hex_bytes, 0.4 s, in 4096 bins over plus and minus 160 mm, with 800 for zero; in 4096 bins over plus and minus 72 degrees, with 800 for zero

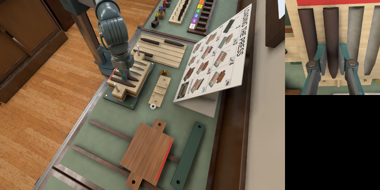R -99 484 350, -1 100 1, 39 0 92, 18. Base. Camera 580, -4 89 45, 100 4 0

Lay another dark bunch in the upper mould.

7FF7FF7FC800800800C19800800800
